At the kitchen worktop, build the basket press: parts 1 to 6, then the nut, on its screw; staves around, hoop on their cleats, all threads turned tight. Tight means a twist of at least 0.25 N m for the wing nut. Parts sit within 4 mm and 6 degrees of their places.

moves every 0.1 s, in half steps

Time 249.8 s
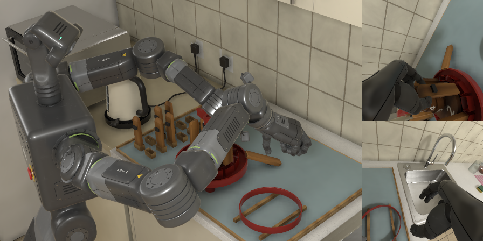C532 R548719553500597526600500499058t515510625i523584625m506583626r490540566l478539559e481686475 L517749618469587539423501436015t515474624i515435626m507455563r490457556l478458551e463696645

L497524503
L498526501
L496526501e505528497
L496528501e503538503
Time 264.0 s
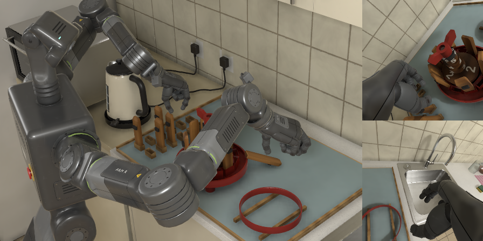C532 R548719553500597526600500499058t515510625i523584625m506583626r490540566l478539559e481686475 L479743650497600507409500459012t515473624i516434625m506456574r490459566l479460559e418683704

L470540600510466507500l500501500e459524528
L472546594511468505500e464528525
L473556590509470505500e467532522
L478562573507476506500
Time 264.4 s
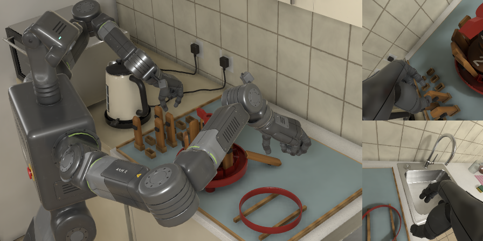C532 R548719553500597526600500499058t515510625i523584625m506583626r490540566l478539559e481686475 L473753669491599512419500441012t515473624i516434625m506456574r490459566l479461559e410689709

L485566548505484504500
R498498501 L491562525504492501500
L495552509
L499534504
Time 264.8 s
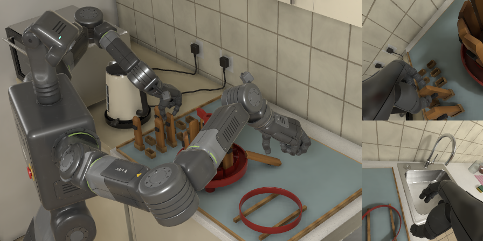C532 R548719553500597526600500499058t515510625i523584625m506583626r490540566l478539559e481686475 L472765674489599513423500436012t515473624i516434625m506456574r490459566l479461559e409695711

L498516499
L498502499500500500500
hold
hold
Lt500497500i500503500
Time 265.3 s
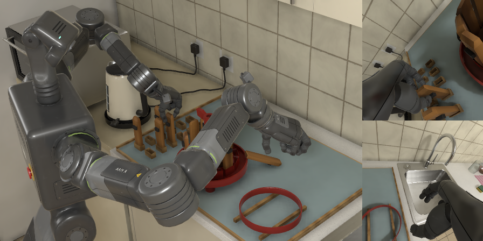C532 R548719553500597526600500499058t515510625i523584625m506583626r490540566l478539559e481686475 L472766674489599513423500436012t515473624i516434625m506456574r490459566l479461559e410696711

Lt500495500i500505500
Lt500495500
Lt500495500i500505500
Lt500495500i500505500
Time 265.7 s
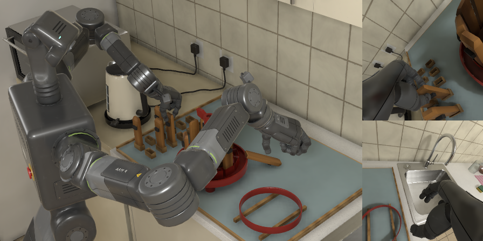C532 R548719553500597526600500499058t515510625i523584625m506583626r490540566l478539559e481686475 L472766674489599513423500436003t515466625i516440626m506456574r490459566l479461559e410696711

Lt500495500i501505500
Lt500499500i500503500
Lt500495498i501506498m500500499r500500499
L498500501t501489496i502511496m500500497r500500497l501499498
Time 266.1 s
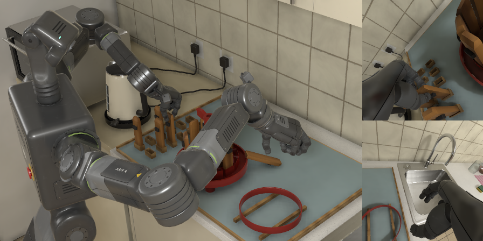C532 R548719553500597526600500499058t515510625i523584625m506583626r490540566l478539559e481686475 L472766674489599513423500436001t515466625i516442626m506456573r490459565l479461559e410696711

Lt501485494i502514494
L498496501i502513495m500500497r500500497l501500497
L498478499t501485495i502514495m500500497r500500497l500500498
L498456499m500500497l500500498e493474496
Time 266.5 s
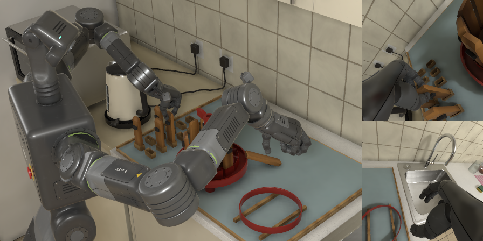C532 R548719553500597526600500499058t515510625i523584625m506583626r490540566l478539559e481686475 L472764674489599513423500436000t515464624i516443625m506456569r490459562l479461556e409696711

L498440501m500500497r500500497l500500498
L498430499
L500414494t502486496m500500497r500499497l500499498
L505402481e500450485
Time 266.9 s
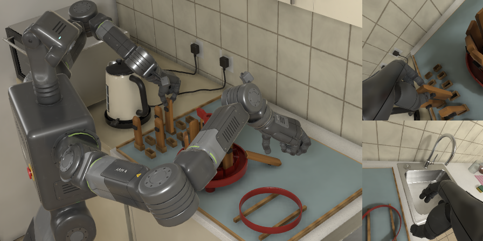C532 R548719553500597526600500499058t515510625i523584625m506583626r490540566l478539559e481686475 L472749673489599513423500436000t515464624i516443625m506456566r490459559l479460553e407689711

L512402458m500500497r500499498l500499498e525440472
L521410433e549438458
L526420416t502486495m500499498r499499498l500499498e565440445
L527426410e567442438
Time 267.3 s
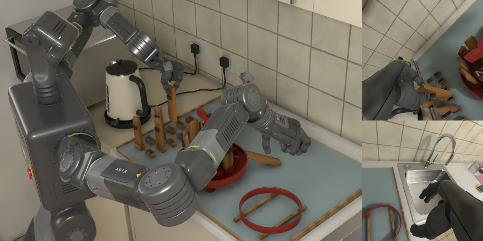C532 R548719553500597526600500499058t515510625i523584625m506583626r490540566l478539559e481686475 L476731659489599513423500436000t515464624i516443626m507455564r490458556l478459551e415677703

L527428410e562444432
L527428410e556444426
L526434408e544432415
L526444406e542436410
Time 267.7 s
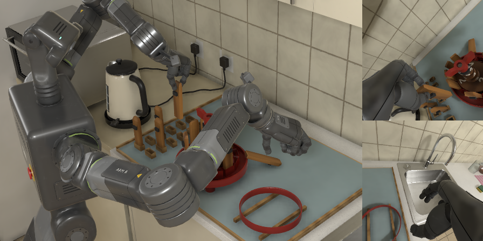C532 R548719553500597526600500499058t515510625i523584625m506583626r490540566l478539559e481686475 L482718641489598513423500436000t515464624i516442626m507455563r490458556l478458551e426665688

L527476402e552460411
L529512404e563488416
L524556422e562512432
L516586449
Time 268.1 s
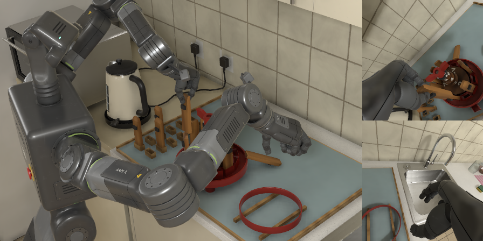C532 R548719552500597526600500499058t515510625i523584625m506583626r490540566l478539559e481686475 L488723623489598514423500436000t515464624i516442626m507455563r490458556l478458551e437661672

L507606475
L500608492
L496592499
L496568499
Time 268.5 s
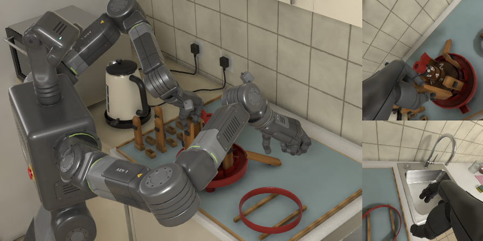C532 R548719553500597526600500499058t515510625i523584625m506583626r490540566l478539559e481686475 L489743621489599513423500436000t515464624i516442626m507455563r490458556l478458551e446670669

L496536499
Le504500495
L498498501
hold
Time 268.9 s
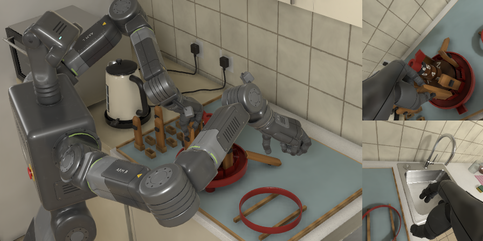C532 R548719553500597526600500499058t515510625i523584625m506583626r490540566l478539559e481686475 L489746620489599513423500436000t515464624i516442626m507455563r490458556l478458551e448672668

hold
L501506504501498498500
L503514505502496494500
L503522505
L499524502501498498500
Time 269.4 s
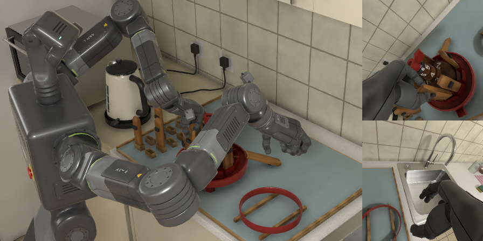C532 R548719553500597526600500499058t515510625i523584625m506583626r490540566l478539559e481686475 L490749621491599514424502435000t515464624i516442626m507455563r490458556l478458551e449673667

L498526501
L496528501
L498532501
L498530501
